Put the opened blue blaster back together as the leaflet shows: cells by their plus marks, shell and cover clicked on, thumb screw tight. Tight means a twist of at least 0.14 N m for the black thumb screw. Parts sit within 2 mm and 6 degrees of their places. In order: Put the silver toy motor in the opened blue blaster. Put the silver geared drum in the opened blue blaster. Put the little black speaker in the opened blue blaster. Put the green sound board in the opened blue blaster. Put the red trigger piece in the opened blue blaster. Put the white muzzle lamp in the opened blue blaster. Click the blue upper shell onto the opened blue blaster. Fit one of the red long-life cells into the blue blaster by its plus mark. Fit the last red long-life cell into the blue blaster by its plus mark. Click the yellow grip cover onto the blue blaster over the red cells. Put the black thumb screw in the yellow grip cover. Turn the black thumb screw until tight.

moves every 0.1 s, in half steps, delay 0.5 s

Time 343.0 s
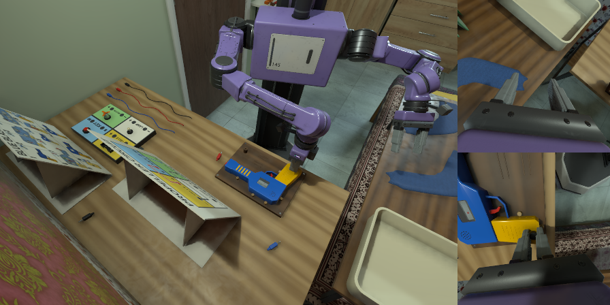C551 R558665367500600500558500581015e495607422 L647645369497579439400500505061e698622467

R500500500500500500509
hold
hold
R500500500500476500500
R500500500500434500500
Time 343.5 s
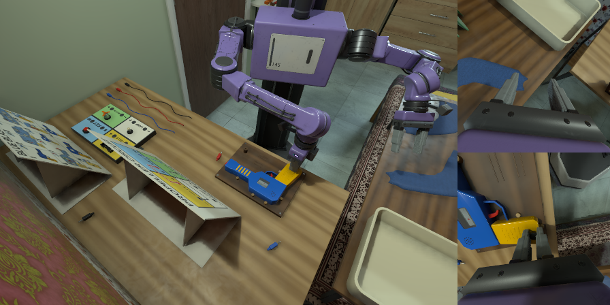C551 R558665367500600500561500579016e495607422 L647645369497579439400500505061e698622467

R500498500500392500500
R500498500500368500500
R500498500500358500500
R498500500500356498500
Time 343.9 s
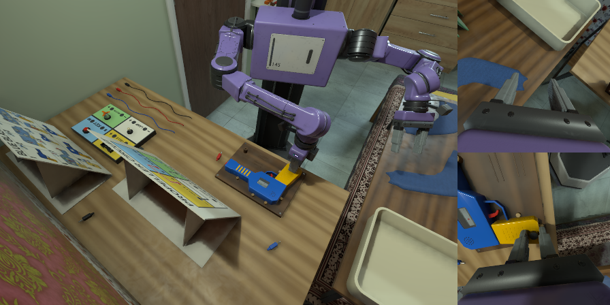C551 R558665367500600500561500580024e495607422 L647645369497579439400500505061e698622467

R498500500500356498500
R498500500500356498500
R500500500500356500500
R500498500500356500500
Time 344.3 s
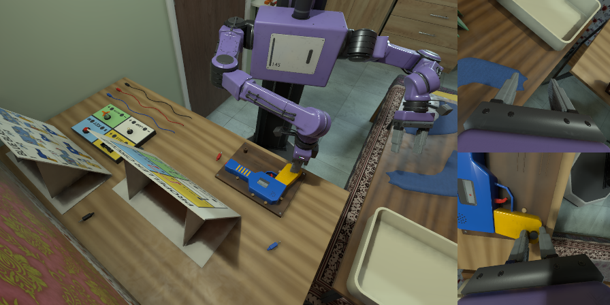C551 R558665367500600500510500599024e496604422 L647645369497579439400500505061e698622467

R500500502500356500500
R500498500498356500500
R500500502500356498500
R500500500500356500500
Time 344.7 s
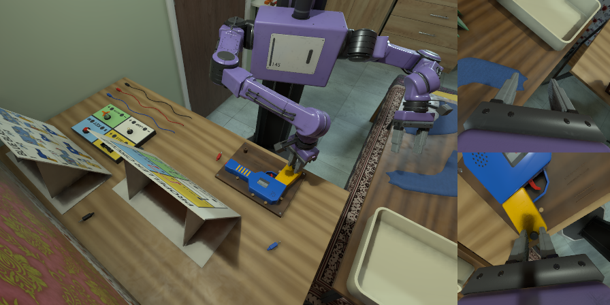C551 R558665367500600500436500577024e496601422 L647645369497579439400500505061e698622467

R500500500500356500500
R500500500500356500500
R500500500500358500500
R500500500500356498500
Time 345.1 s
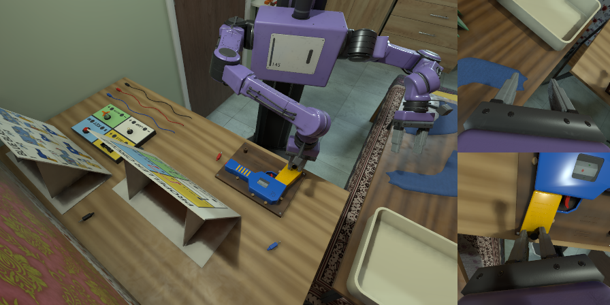C551 R558665367500600500400500508024e496599422 L647645369497579439400500505061e698622467

R500500500500356500500
R500498500500356500500
R500498500500356500500
R500500500500356500500
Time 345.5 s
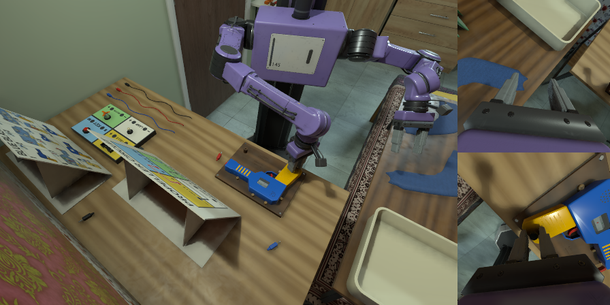C551 R558665367500600500418500443024e497597422 L647645369497579439400500505061e698622467

R500500500500356500500
R500500500500356500500
R500498500500380500500
R500500500502422500500
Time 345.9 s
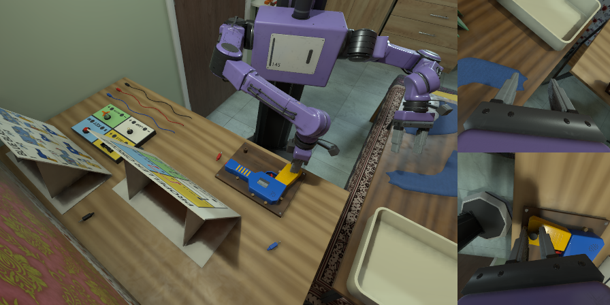C551 R558665367500600500493500400024e497595422 L647645369497579439400500505061e698622467

hold
hold
R498500500500498500476
hold
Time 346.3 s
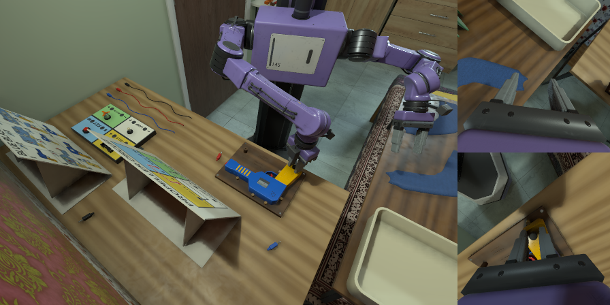C551 R558665367500600499566500425024e498594423 L647645369497579439400500505061e698622467

hold
hold
R500500500500524500500
R500500500500564500500
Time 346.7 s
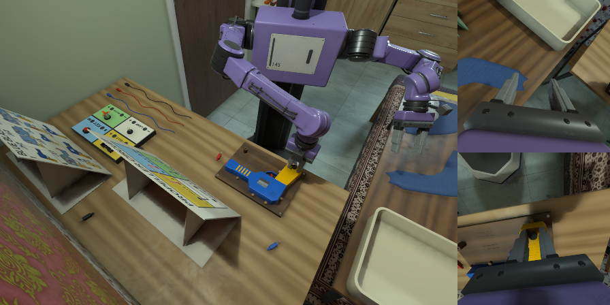C551 R558665367500600500582500443024e498594422 L647645369497579439400500505061e698622467

R500500500500604500500
R500500500498628500500
R500500500500636500500
R500500500500638500500
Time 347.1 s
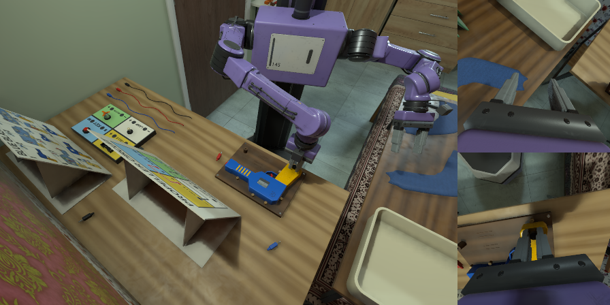C551 R558665367500600500581500442015e498594422 L647645369497579439400500505061e698622467

R500500500500638500500
R500500500500640500500
R500498500500640500500
R500498500500640500500
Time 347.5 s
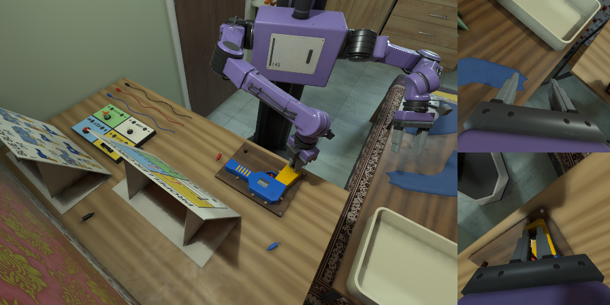C551 R558665367500600500533500406015e497595422 L647645369497579439400500505061e698622467

R500498500500638502500
R500500500500638502500
R500500500500638502500e496516500
R500500500500640500500
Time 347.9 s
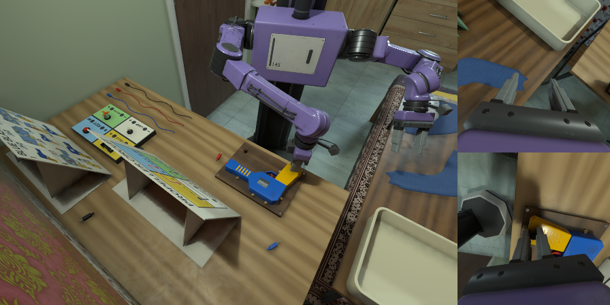C551 R558665367500600500467500405015e497596422 L647645369497579439400500505061e698622467

R500498500500640500500
R500498500500640500500
R500500500500640500500
R500500500500640502500
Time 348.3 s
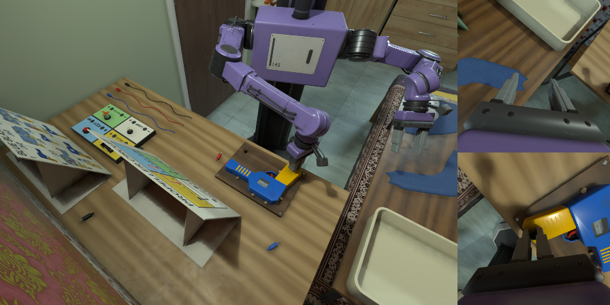C551 R558665367500600500411500454015e497597422 L647645369497579439400500505061e698622467

R500500500500628500500
R500498500500606500500
R500498500500586500500
R500498500500574500500
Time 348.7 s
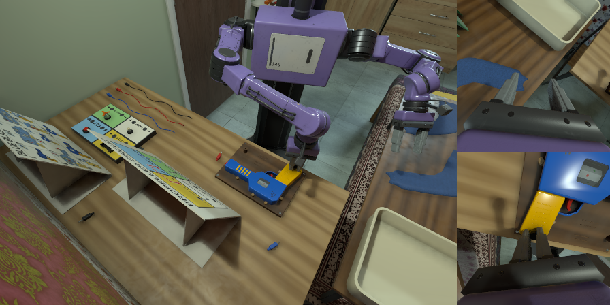C551 R558665367500600500408500538015e496600422 L647645369497579439400500505061e698622467

R500500500500570500500
R500500500500568500500
R500500500500568500500
R500500500500568500500
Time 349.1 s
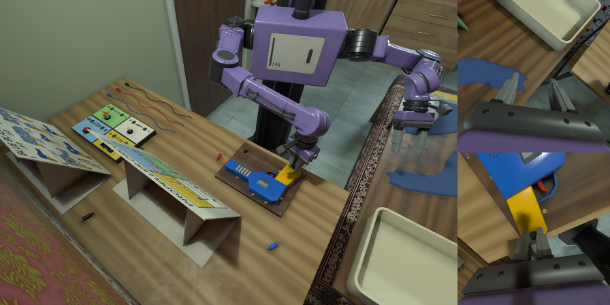C551 R558665367500600500448500586015e495602422 L647645369497579439400500505061e698622467

R500500500500558500500
R500500500500538500500
hold
hold
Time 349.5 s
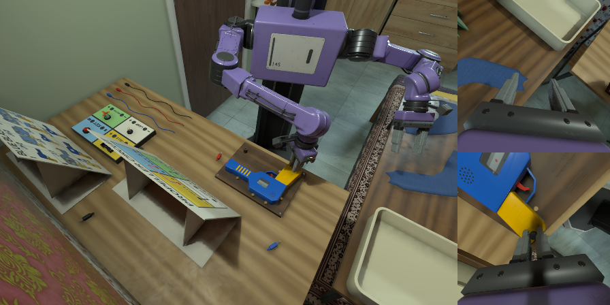C551 R558665367500600500479500598015e495603422 L647645369497579439400500505061e698622467

R500498500500502500500
hold
hold
hold
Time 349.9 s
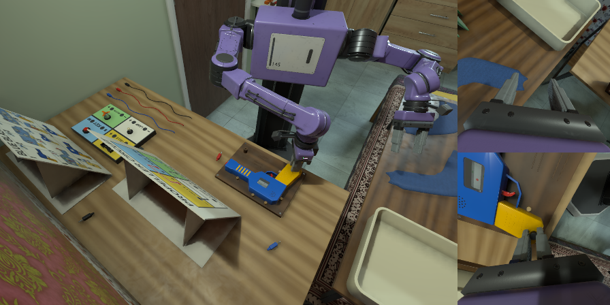C551 R558665367500600500508500600015e495604422 L647645369497579439400500505061e698622467

hold
hold
hold
R500498500500520500500
R500498500500536500500
R500498500500538500500
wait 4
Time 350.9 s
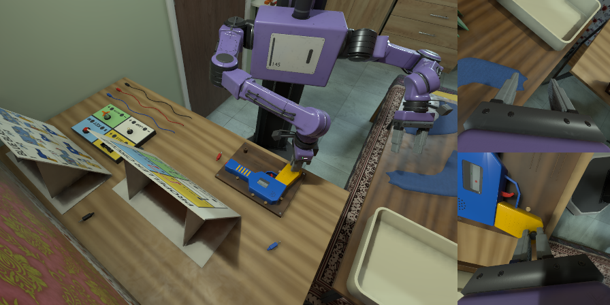C551 R558665367500600500513500599015e495604422 L647645369497579439400500505061e698622467

R498498500500502500515
R498498500500502500508
hold
R500500502500500500500
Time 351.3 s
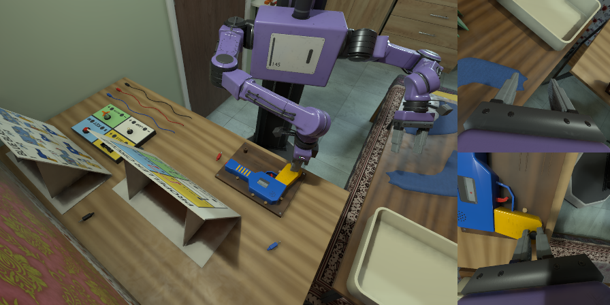C551 R558665367500600500526500597015e495605422 L647645369497579439400500505061e698622467

hold
hold
R500500500
hold
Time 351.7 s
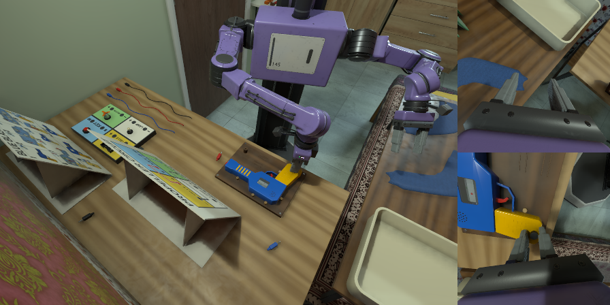C551 R558665367500600500527500596023e495605422 L647645369497579439400500505061e698622467

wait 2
R500494500
R500486502
R496470508
R494454516500500500540
R489430526500500500540
R485412536500500500540
R481396544500500500534
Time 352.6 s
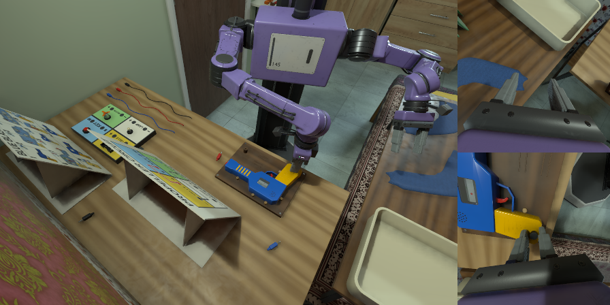C551 R558664367500600500527500596023e495604422 L647645369497579439400500505061e698622467

R479390550
R479396548
R481410542
R487432532
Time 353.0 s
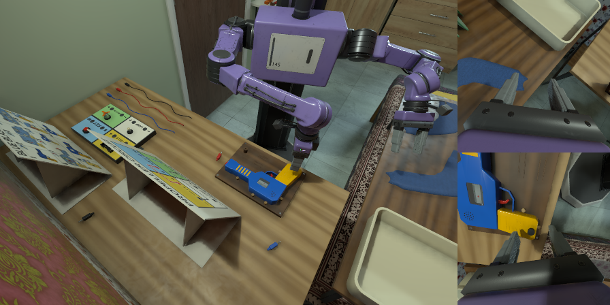C551 R557655370500600500526500596069e491599423 L647645369497579439400500505061e698622467

R490452524
hold
hold
R498496502
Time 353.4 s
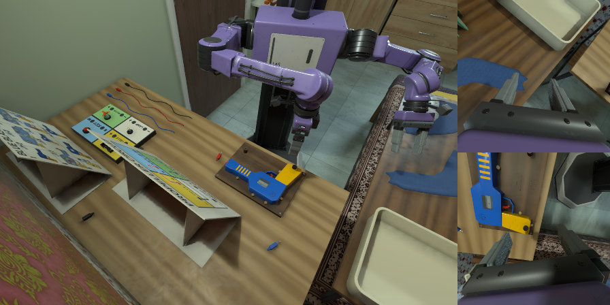C551 R554640377500600499526501596094e486592425 L647645369496579439400500505061e698622467

hold
hold
hold
hold
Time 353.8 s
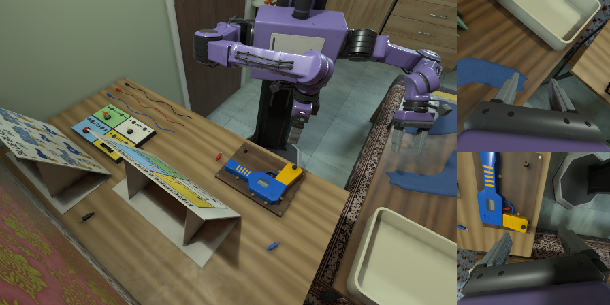C551 R553633380500600500526500596094e483587427 L647645369497579439400500505061e698622467

hold
hold
hold
hold
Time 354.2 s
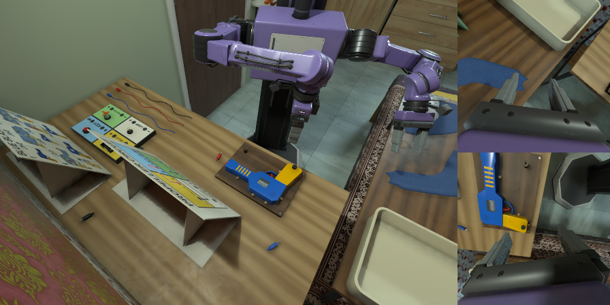C551 R552633380500600500526500596094e483587427 L647645369497579439400500505061e698622467

hold
hold
hold
hold
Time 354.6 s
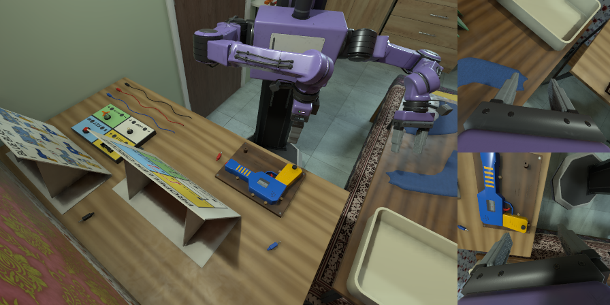C551 R552633380500600500526500596094e483587427 L647645369497579439400500505061e698622467

done
